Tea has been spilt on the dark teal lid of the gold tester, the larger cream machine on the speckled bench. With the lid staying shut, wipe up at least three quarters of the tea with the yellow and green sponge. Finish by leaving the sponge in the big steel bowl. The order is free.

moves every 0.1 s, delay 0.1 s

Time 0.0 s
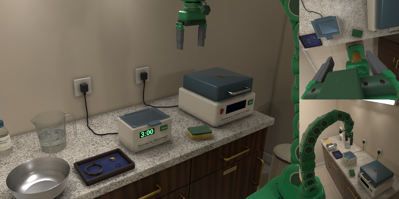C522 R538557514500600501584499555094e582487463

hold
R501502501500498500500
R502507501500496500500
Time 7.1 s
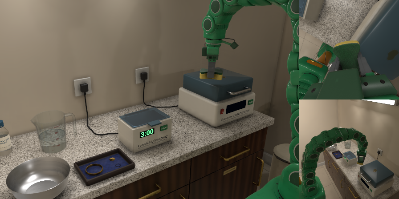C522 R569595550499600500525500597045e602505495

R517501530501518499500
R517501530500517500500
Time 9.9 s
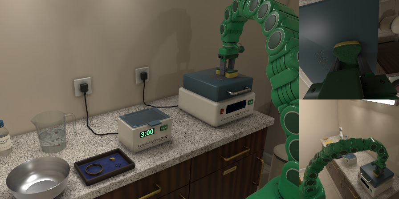C522 R596606591500600500584500554046e609524527

R481500487
R481500487
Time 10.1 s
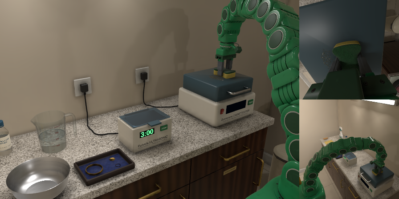C522 R592606589500600500584500555046e607522526

R482500488
R482500489
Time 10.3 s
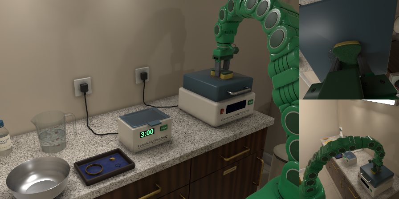C522 R588606586501600500584500555046e605521524

R481501489
R482501488
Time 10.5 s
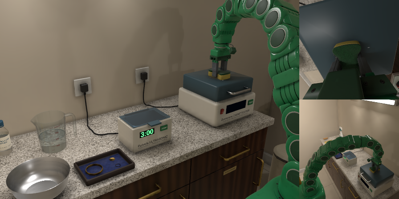C522 R585606583500600500584500555046e603520522

R485501489
R488501491
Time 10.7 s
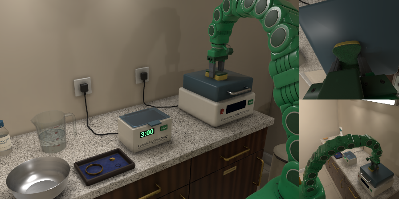C522 R581606581500600500584500555046e601519520

R493500495
R497500498
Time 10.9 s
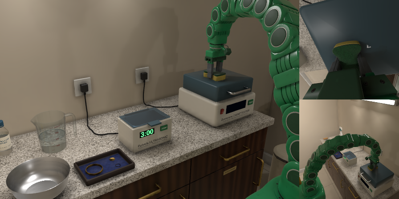C522 R578606579501600500584500555046e599519519

hold
hold
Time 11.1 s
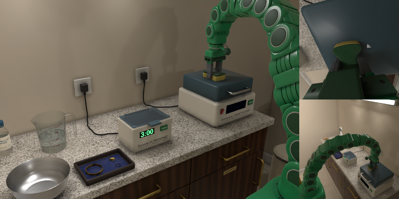C522 R578606579500600500584500555046e599519519

R498492498
R494484494
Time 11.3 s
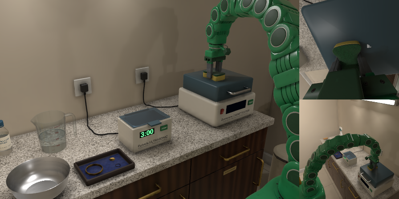C522 R578606579500600500584500554046e599519519

R484481485
R473483476
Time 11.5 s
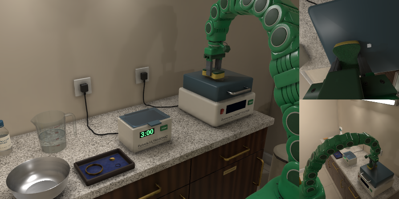C522 R576602577500600500584500555045e598517518

R465490469
R461498466
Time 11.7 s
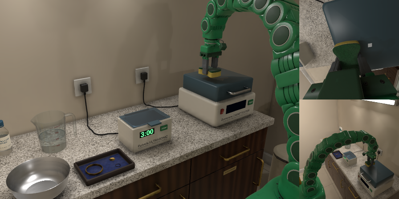C522 R569599571500600500584500555045e595514513

R458503464500500501500
R459504463
